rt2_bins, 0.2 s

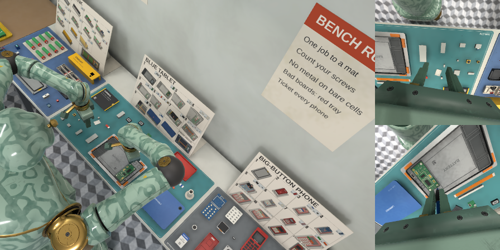R 432 -60 74, 0 0 -100, 38 92 0, 11. L 406 210 85, 0 0 -100, 18 98 0, 43. Base. Camera 57 -499 1282, 48 27 -84, 68 -72 15

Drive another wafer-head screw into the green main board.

0 129 129 128 128 128 216 255 128 128 128 128 128 128 155 128 128 128
